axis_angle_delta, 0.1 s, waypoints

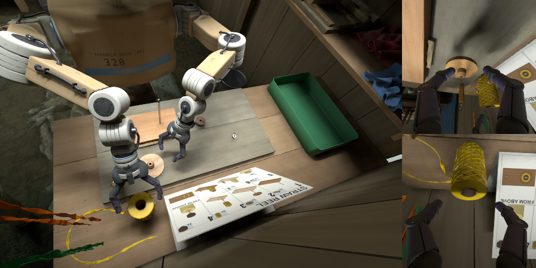R 637 -131 955, 61 -7 -79, 11 99 0, 104, tips 0 -60 146, 0 60 147. L 495 14 890, 18 -40 -90, 91 41 0, 54, tips 0 36 146, 0 -35 146. Base. Camera 743 -82 1558, -36 33 -87, 42 89 16

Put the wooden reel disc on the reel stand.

right position: 0.0 0.0 0.0; rotation: -0.21 0.33 -0.92 0.2; gripper: 10.3; thumb: 0.0 0.0 0.0; index: 0.0 0.0 0.0
left position: 0.2 -3.0 0.9; rotation: 0.53 -0.85 0.01 0.4; gripper: 5.4; thumb: 0.0 0.0 0.0; index: 0.0 0.0 0.0
base: 0.0 0.0 0.0
